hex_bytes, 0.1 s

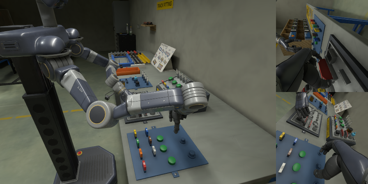R 154 419 481, 0 100 0, 4 0 100, 58, tips 15 10 125, 24 83 125, 6 83 125, -10 41 66, -21 39 60. L -6 506 723, 69 71 15, -22 1 98, 49, tips 16 -4 124, 15 -90 125, 6 -45 63, -10 -43 56, -22 -42 51. Base. Camera 544, -1 47 88, 100 1 0

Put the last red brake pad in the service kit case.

80080080080080080064B80080080080080080080080080080080080080080080080E7FE80D800800800A71800800800800800800800800800800800800800800800800800800
